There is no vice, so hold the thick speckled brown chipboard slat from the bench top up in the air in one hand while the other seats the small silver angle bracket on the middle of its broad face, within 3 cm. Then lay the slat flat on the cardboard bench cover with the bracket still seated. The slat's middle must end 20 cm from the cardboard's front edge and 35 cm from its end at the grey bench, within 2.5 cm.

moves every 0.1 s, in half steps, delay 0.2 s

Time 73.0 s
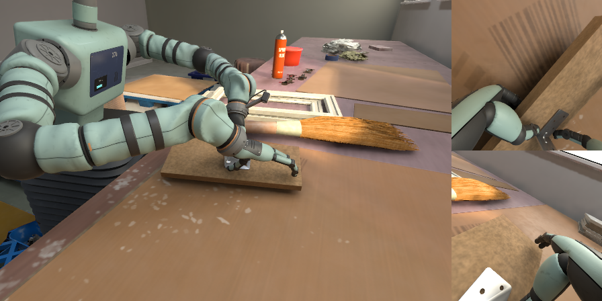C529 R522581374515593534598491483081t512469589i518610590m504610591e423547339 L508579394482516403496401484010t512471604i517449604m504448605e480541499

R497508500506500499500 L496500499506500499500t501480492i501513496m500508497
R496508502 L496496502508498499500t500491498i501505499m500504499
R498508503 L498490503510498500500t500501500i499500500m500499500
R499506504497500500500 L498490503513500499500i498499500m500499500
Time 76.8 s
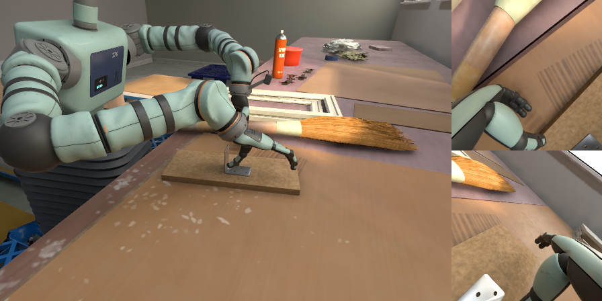C529 R522577376511599511599490489081t511470590i518610590m504610591e427543340 L512576416486554417490416447042t513487605i518433605m503433606e483522506

R480472511493472500500 L508464552
R480486511493470500500 L505474538
R480494511491472499500 L502482526
R480498511491472499500 L500490514
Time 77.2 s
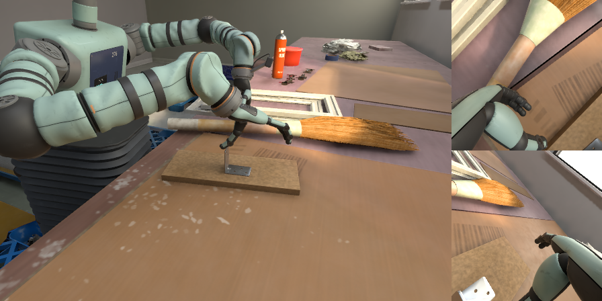C529 R518566378510599508599489509081t513469589i518610590m504610591e426538338 L514568428486554417490416447045t513489605i518432605m503432606e483516518

R480498511494472498500
R479498512494472498500
R479498512493472500500
R479498512493472500500
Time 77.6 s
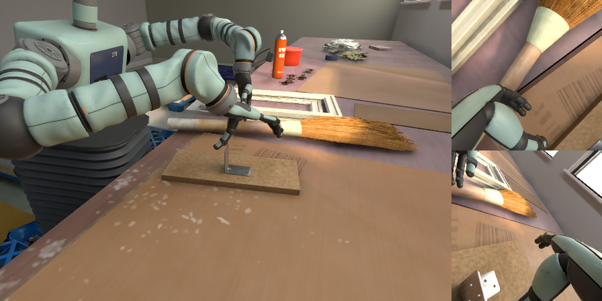C529 R514566380510599504594489531081t513469589i518610590m504610591e423537337 L514566432485554417490416447045t513489605i518432605m503432606e483515521

R480498511491470499500
R480498511491472499500
R479498512493472500500
R479498512493472500500
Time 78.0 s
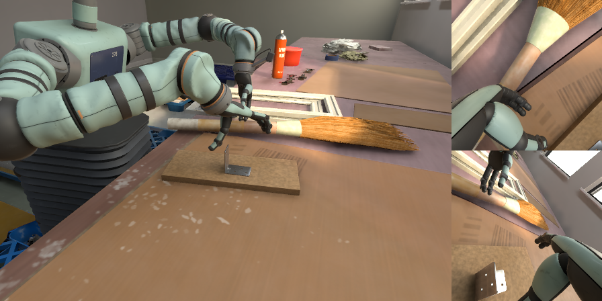C529 R510566382511599500585491552081t513469589i518610590m504610591e422538336 L514566432485554417490416447045t513489605i518432605m503432606e483515521

R479498512491472499500
R479498512491472499500
R480498511493472500500
R480498511493472500500
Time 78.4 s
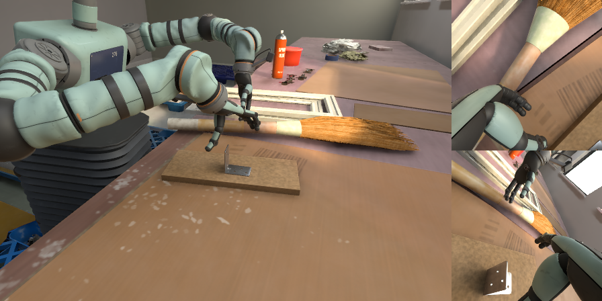C529 R506566384512599496572494569081t513469589i518610590m504610591e421538336 L514566432485554417490416447045t513489605i518432605m503432606e483515521

R479498512491472499500
R479500512491472499500
R480502511493472500500
R482508512493472500500
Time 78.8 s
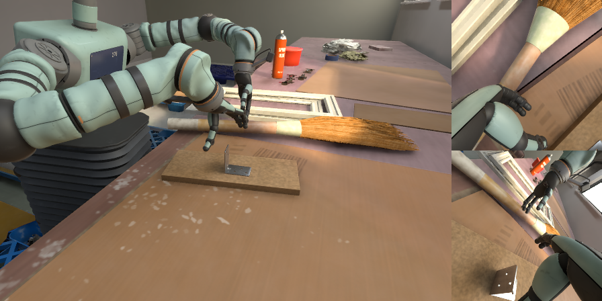C529 R502567386514599493555498583081t513469589i518610590m504610591e421538336 L514566432485554417490416447045t513489605i518432605m503432606e483515521

R482514512493474500500
R481522509493476500500
R481530509493478500500
R483534510494478498500
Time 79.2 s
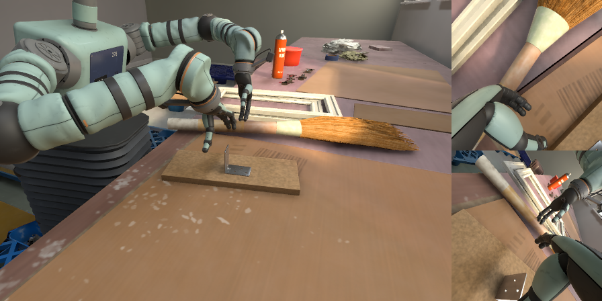C529 R498569388516598490537503593081t513469589i518610590m504610591e422539336 L514566432485554417490416447045t513489605i518432605m503432606e483515521

R486536510494480498500
R488530506496484499500
R489520505497488500500
hold
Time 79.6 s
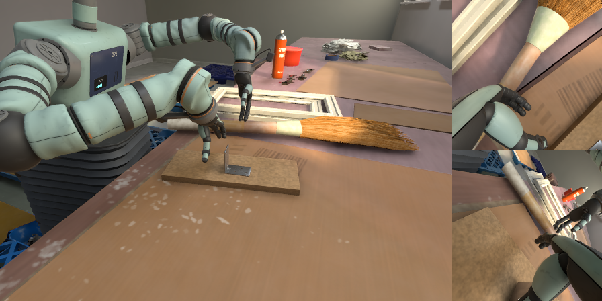C529 R495577390519598489521507598081t513469589i518610590m504610591e421543337 L514566432485554417490416447045t513489605i518432605m503432606e483515521

R498500503
hold
hold
hold
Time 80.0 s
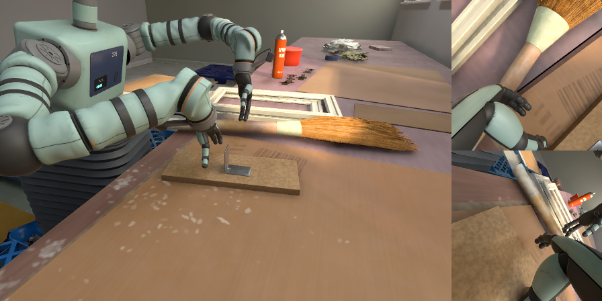C529 R494580390519597489515508598081t513469589i518610590m504610591e421545337 L514566432485554417490416447045t513489605i518432605m503432606e483515521

hold
hold
R499496502
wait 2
R499506502
R498516503
R495524504500498500500
R496528502
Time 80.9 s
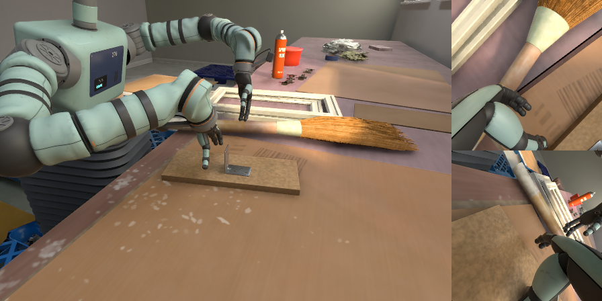C529 R494582390519597489516509598081t513469589i518610590m504610591e421546337 L514566432485554417490416447045t513489605i518432605m503432606e483515521

R497526500501500498500
R497520500504500498500t500502502i500497502m500498502
R497512500i500499501m500500501
R499504502503500500500t500504503i500498502m500499501
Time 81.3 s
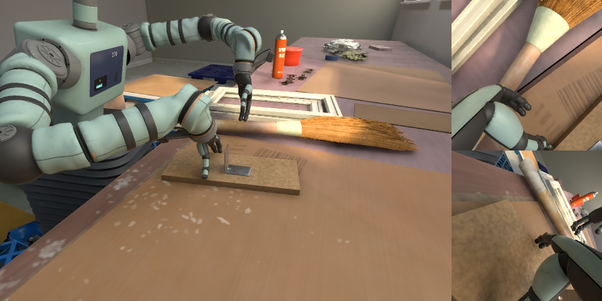C529 R494588390520597490515507599081t513469589i518610590m504610591e420549338 L514566432485554417490416447045t513489605i518432605m503432606e483515521

R499502502i500498501m500499500 L499496502
R500502500
R497502493
R494502484
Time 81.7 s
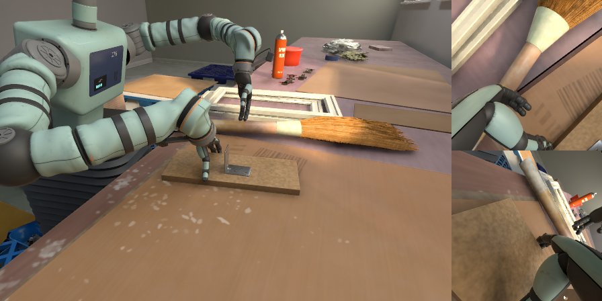C529 R493589390520598491515506599081t512469589i517607591m504609592e419550338 L514566432485554417490416447045t513489605i518432605m503432606e483515521

R491502467i500499501
R487500452
R485500441t503503502
R483500434i499497502
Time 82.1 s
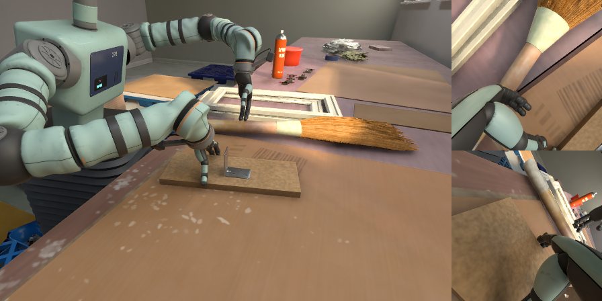C529 R492589385520597491515506599081t510470590i518608591m504608592e417550337 L515566432485554417490416447045t513489605i518432605m503432606e483515520

R483500434
R483500434
R483500434
R483500434
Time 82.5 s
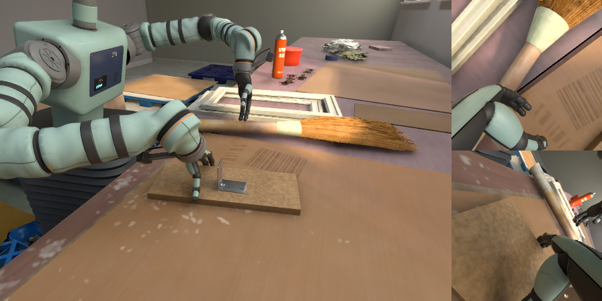C529 R489589371520598491515506599081t511470590i518608591m504608592e410546334 L514566432485554417490416447045t513489605i518432605m503432606e483515520

R484500440
R485500448
R489500460
R492500473
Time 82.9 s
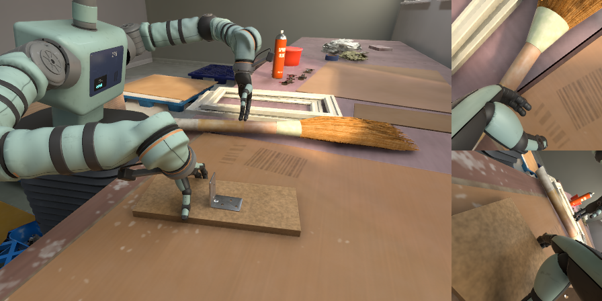C529 R486589358520598491515506599081t511470590i517608591m504608592e404544332 L514566432485554417490416447045t513489605i518432605m503432606e483515520

R495500487
hold
hold
R497490500t502502501
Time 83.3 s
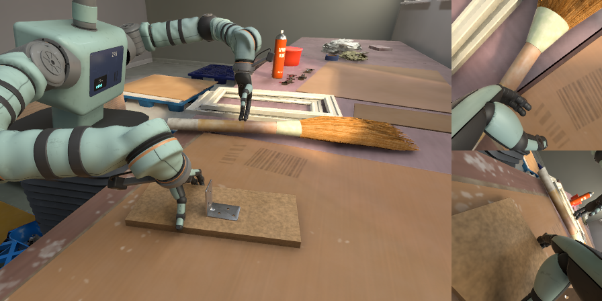C529 R485589353520598491515506599081t511470590i517608591m504608592e403543331 L514566432485554417490416447045t513489605i518432605m503432606e483515520

R496478499t501501501i500499501
R492460501t500499499i500501499
R487444505m500501499
R480434508t499498498
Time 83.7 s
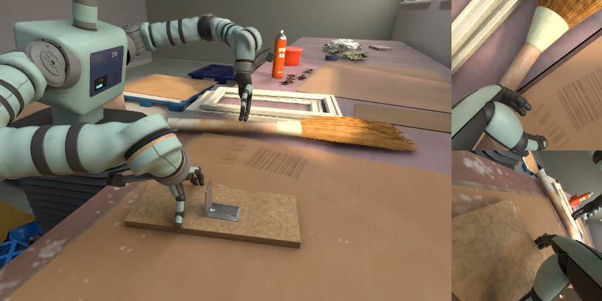C529 R484586353520598491515506599081t513471591i517607592m504608592e402541331 L515566431485554417490416447045t513489605i518432605m503432606e483515520

R474430506t500499499i500502499m500502499
R475434504
R478442504t501499500
R482456505
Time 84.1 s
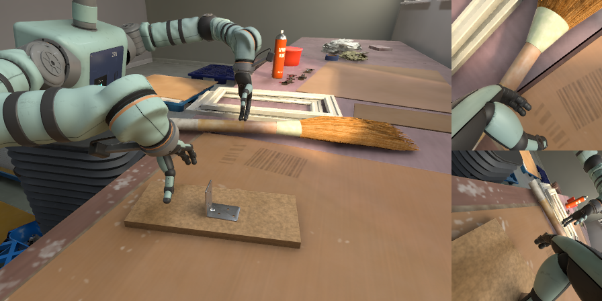C529 R480572354520598491515506599081t512469589i517609590m504610591e399532330 L514566432485554417490416447045t513489605i518432605m503432606e483515521

R488470504
R492484501
hold
hold
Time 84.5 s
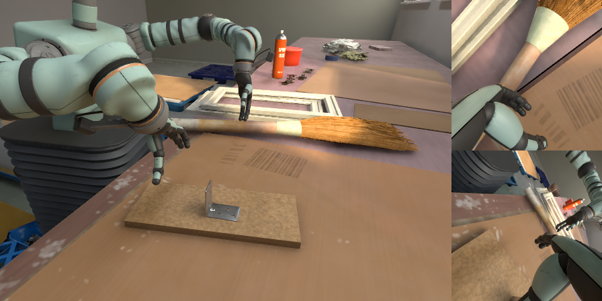C529 R477564354520598491515506599081t513469589i517610590m504610591e396525329 L515566432485554417490416447045t513489605i518432605m503432606e483515521

hold
hold
hold
hold
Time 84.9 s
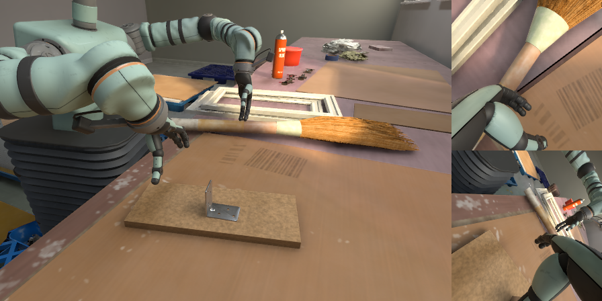C529 R477564354520598492515505599081t513469589i517610590m504610591e395525330 L515566432485554417490416447045t513489605i518432605m503432606e483515521

hold
hold
hold
hold
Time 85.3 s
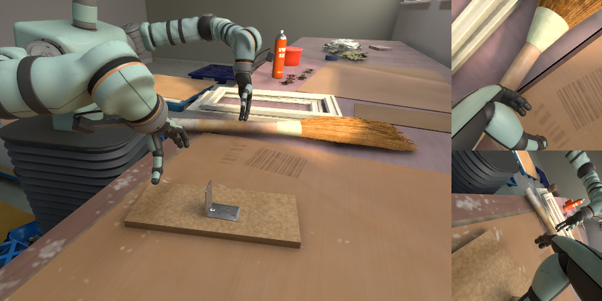C529 R477564354520598492515505599081t513469589i517610590m504610591e395525330 L515566432485554417490416447045t513489605i518432605m503432606e483515521

done
